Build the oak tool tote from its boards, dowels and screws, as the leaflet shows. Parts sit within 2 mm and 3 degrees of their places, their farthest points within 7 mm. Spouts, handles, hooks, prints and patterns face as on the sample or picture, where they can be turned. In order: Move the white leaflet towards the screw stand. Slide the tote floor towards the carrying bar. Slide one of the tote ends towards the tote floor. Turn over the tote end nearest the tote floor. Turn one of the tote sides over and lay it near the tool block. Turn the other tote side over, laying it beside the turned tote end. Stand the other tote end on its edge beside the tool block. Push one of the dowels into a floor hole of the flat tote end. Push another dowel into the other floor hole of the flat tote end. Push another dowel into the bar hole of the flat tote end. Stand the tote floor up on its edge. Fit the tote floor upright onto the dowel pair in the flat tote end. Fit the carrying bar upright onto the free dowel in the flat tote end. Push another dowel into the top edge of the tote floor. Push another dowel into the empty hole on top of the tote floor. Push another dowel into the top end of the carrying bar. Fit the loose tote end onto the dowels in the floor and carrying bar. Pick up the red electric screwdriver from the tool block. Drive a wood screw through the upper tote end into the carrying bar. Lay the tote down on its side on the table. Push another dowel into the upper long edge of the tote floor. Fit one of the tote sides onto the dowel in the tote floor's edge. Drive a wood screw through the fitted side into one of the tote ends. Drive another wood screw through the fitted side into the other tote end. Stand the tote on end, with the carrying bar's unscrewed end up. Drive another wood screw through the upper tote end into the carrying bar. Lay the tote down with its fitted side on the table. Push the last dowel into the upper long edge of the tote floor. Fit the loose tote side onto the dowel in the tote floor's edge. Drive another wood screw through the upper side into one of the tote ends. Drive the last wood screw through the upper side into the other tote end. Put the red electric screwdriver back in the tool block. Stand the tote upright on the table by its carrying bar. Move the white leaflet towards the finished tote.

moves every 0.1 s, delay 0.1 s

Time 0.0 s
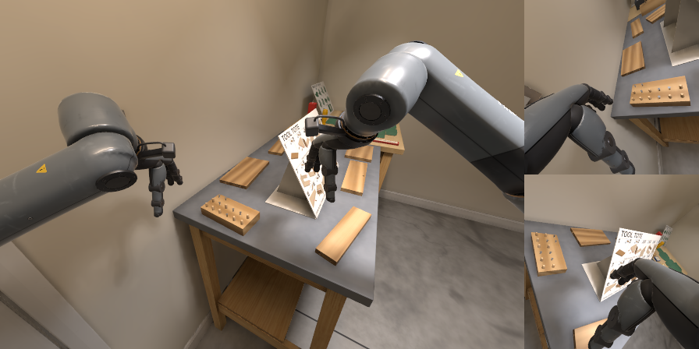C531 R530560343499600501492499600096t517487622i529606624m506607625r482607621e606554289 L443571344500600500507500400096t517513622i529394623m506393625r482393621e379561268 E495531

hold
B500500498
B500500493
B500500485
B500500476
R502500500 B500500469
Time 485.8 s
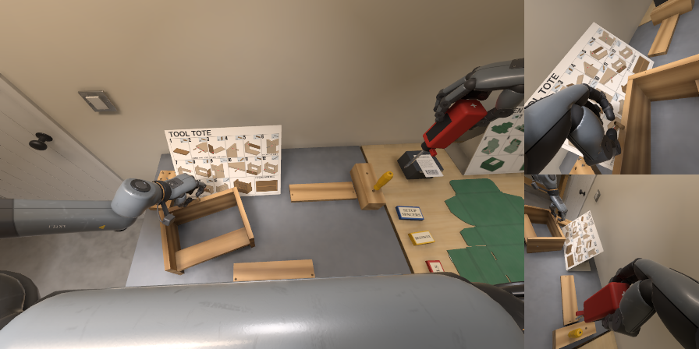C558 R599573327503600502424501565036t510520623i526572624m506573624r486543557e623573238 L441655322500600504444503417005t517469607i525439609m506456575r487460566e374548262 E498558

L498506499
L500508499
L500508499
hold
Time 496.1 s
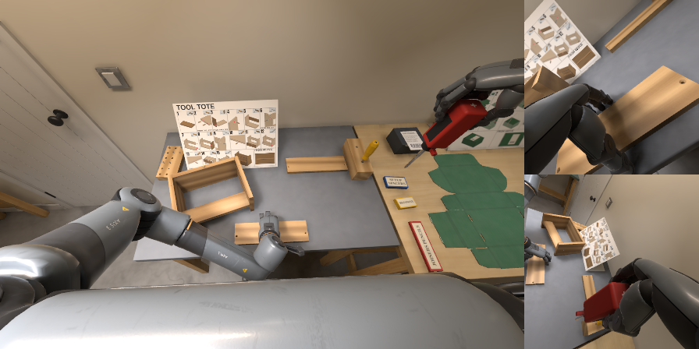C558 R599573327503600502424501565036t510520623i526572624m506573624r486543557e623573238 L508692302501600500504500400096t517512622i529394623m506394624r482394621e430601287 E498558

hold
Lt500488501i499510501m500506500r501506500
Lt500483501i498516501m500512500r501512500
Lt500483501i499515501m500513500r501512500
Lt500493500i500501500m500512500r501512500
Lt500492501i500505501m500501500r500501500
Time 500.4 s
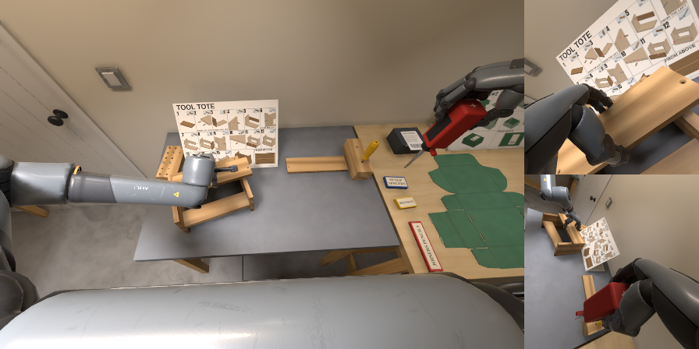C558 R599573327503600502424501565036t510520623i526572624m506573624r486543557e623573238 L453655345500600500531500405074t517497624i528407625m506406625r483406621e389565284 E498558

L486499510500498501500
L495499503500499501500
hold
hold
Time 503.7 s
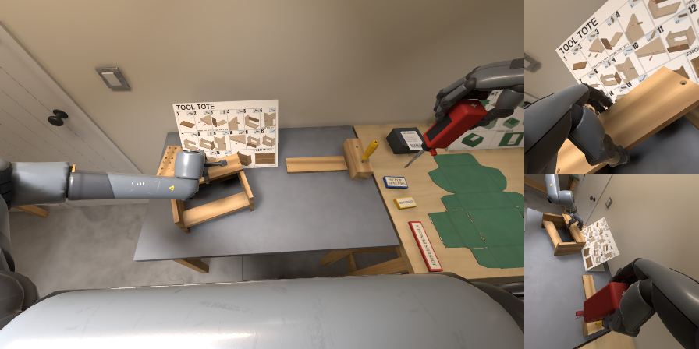C558 R599573327503600502424501565036t510520623i526572624m506573624r486543557e623573238 L446660352500600499533499406074t516496623i528407625m506406625r483406621e389566284 E498558

hold
L500499499
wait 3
Lt503459493i498525499
L500500499t501480499i499512501m500506500r500503500
L500501499t500501500i500500501m500500501r500499500
Li500499500m500499500
Lt500501500i500499500m500498500r500498500
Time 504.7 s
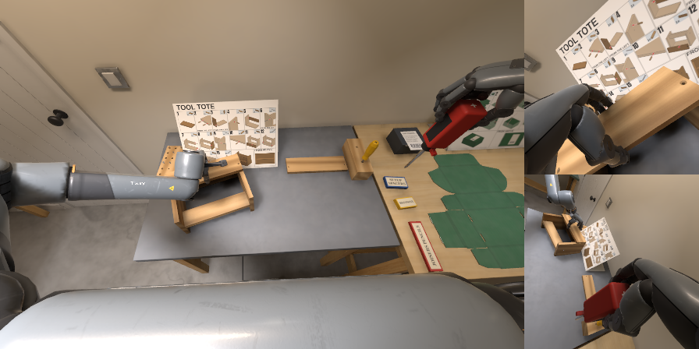C558 R599573327503600502424501565036t510520623i526572624m506573624r486543557e623573238 L446660352500600500533500406076t516497623i528406625m506405625r483405621e388566284 E498558

Lt500501500i500499500m500498500r500498500
Lt500503500i500497500m500497500r500497500
Lt501510500i501493500m500492500r499493500
Lt501513499i501493499m500491500r499491500
Lt501508499i501494499
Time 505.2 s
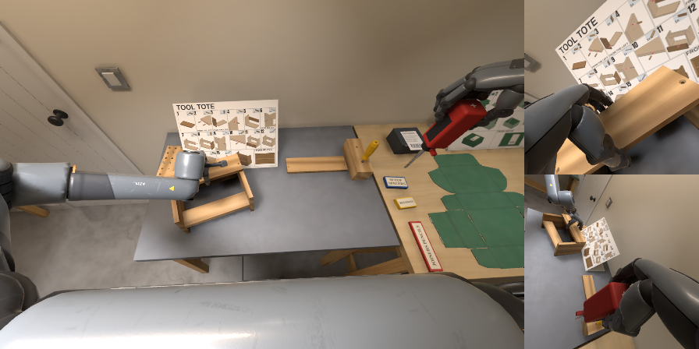C558 R599573327503600502424501565036t510520623i526572624m506573624r486543557e623573238 L446660351500600499533499406087t516504623i528400625m506400625r483400621e388566284 E498558

Li500498499
Li500499499m500500499r500501500
Lt500499500i500501500m500502499r500502500
Lm500502500
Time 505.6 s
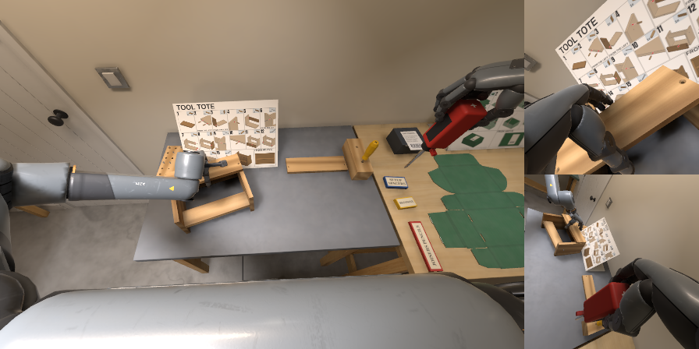C558 R599573327503600502424501565036t510520623i526572624m506573624r486543557e623573238 L446660351500600499533499406096t517512622i529395624m506394625r482394621e389566284 E498558

hold
hold
hold
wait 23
L500485500
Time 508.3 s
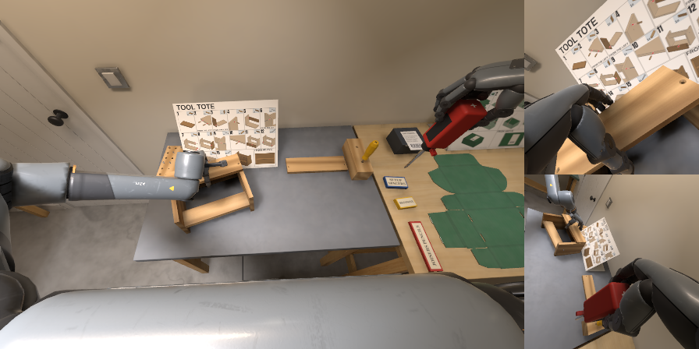C558 R599573327503600502424501565036t510520623i526572624m506573624r486543557e623573238 L446660351500600499533499406096t517511622i529396624m506396625r482396621e388566284 E498558

L500471500
L500467500
L500471499
L500483499e497488499
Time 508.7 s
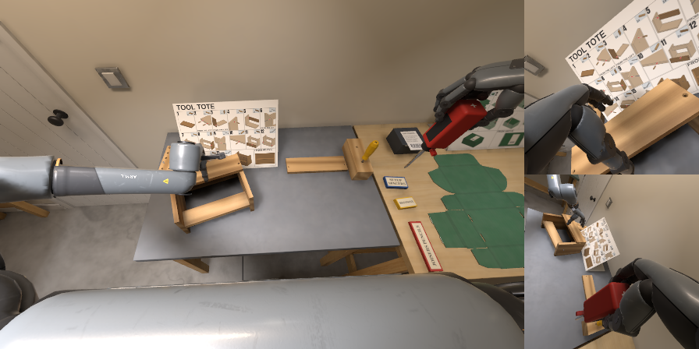C558 R599573327503600502424501565036t510520623i526572624m506573624r486543557e623573238 L446650352500600500533500406096t517511622i529396624m506396625r482396621e386561283 E498558

L499494500
hold
hold
hold
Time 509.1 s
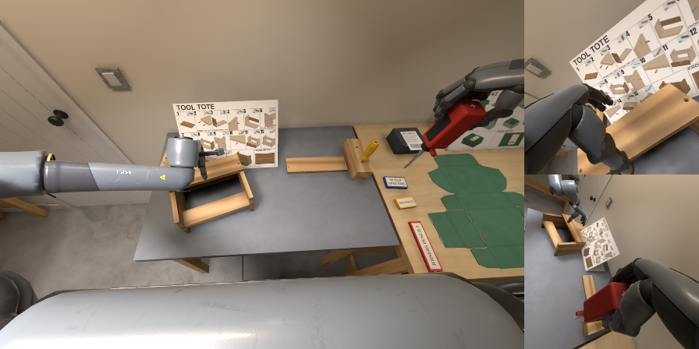C558 R599574327503600502424501565036t510520623i526572624m506573624r486543557e623573238 L445647351500600499533499406096t517511622i529396624m506396625r482396621e385558283 E498558

L500500499
hold
B500500506
B500500515
B500500528
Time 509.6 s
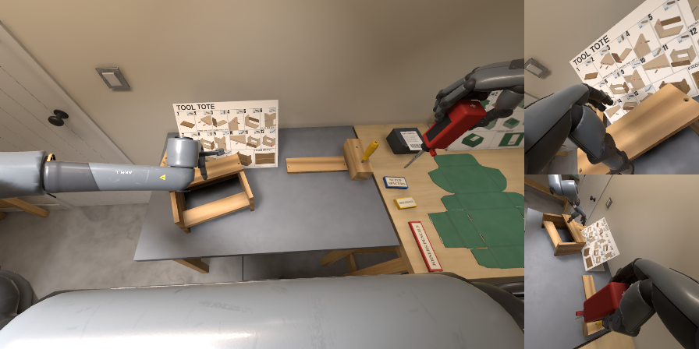C558 R599574327503600502424501565036t510520623i526572624m506573624r486543557e623573238 L445647352500600500533499406096t517511622i529396624m506396625r482396621e385558283 E498558

L498500500 B500500539
R497498501 B500500548
L497500499 B500500556
R497498500 B500500563
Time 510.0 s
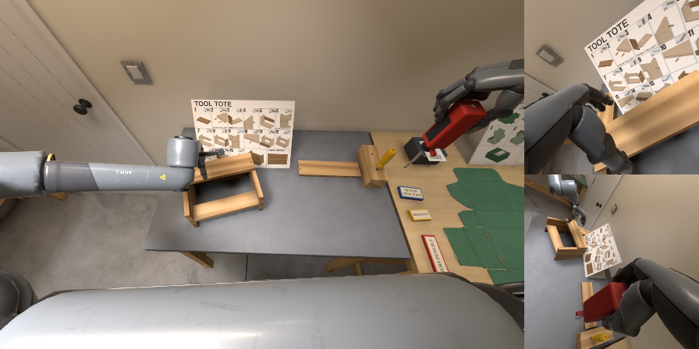C558 R599574327503600502424501565036t510520623i526572624m506573624r486543557e622573238 L445647351500600499533499406096t517511622i529396624m506396625r482396621e385558283 E498558

L499500499 B500500569
B500500573
B500500578
L499500499 B500500581
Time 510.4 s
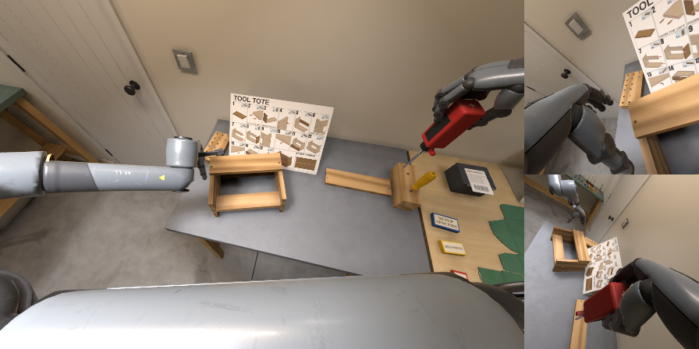C558 R599574328503600502424501565036t510520623i526572624m506573624r486543557e623573238 L445647351500600499533499406096t517511622i529396624m506396625r482396621e385558282 E498558

B500500583
B500500582
B500500580
Rt508542485 B500500576
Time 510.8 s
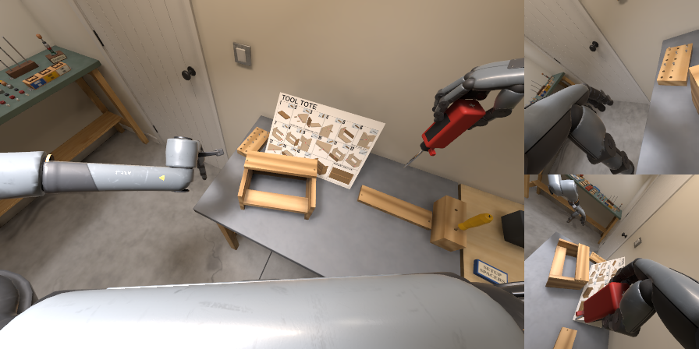C558 R599574328503600502424501565036t510520623i526572624m506573624r486543557e623572238 L445647351500600499533499406096t517511622i529396624m506396625r482396621e385558282 E498558

B500500571
B500500566
B500500559
B500500550
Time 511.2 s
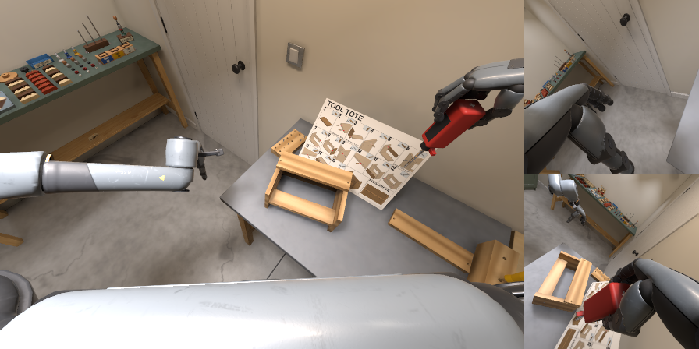C558 R599574328503600502424501565036t509520622i526572624m506573624r486543557e623572238 L445647351500600499533499406096t517511622i529396624m506396625r482396621e385558282 E498558

B500500541
R501499499 L501499500 B500500531
B500500521
R502499498 L502499500 B500500511
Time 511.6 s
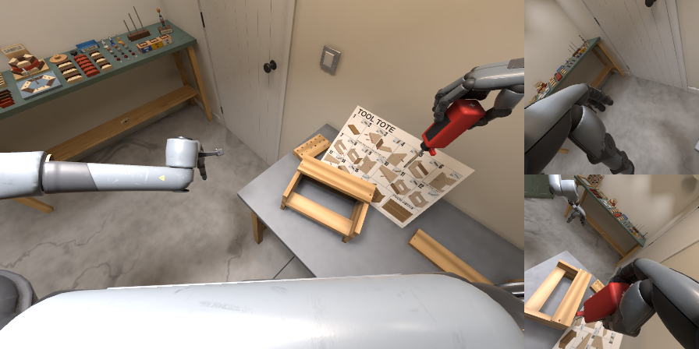C558 R599573328503600502424501565036t509520622i526572624m506573624r486543557e623572238 L445647351500600499533499406096t517511622i529396624m506396625r482396621e386558282 E498558

R502499498
hold
hold
hold
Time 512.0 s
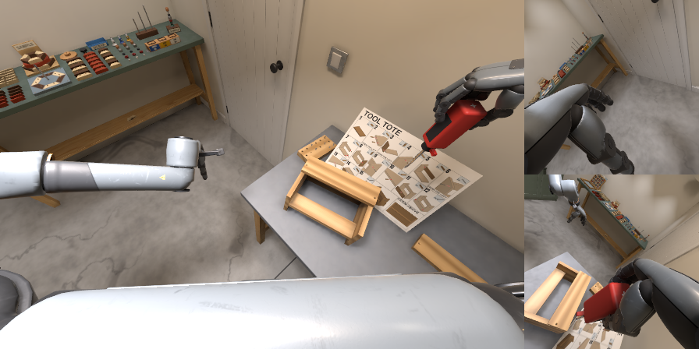C558 R599574327503600502424501565036t509520622i526572624m506573624r486543557e623573238 L445647351500600500533499406096t517511622i529396624m506396625r482396621e385558282 E498558

hold
hold
hold
hold
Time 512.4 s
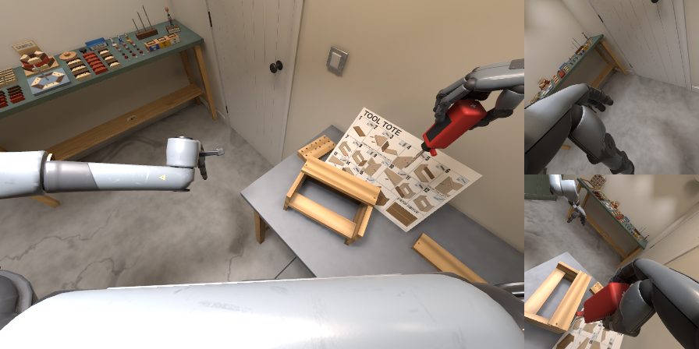C558 R599574327503600502424501565036t509520622i526572624m506573624r486543557e623573238 L445647351500600499533499406096t517511622i529396624m506396625r482396621e385558282 E498558

hold
R494507510500502500500
R488517521500505500500
R484525531500507500500
R481529537500508500500t510542485
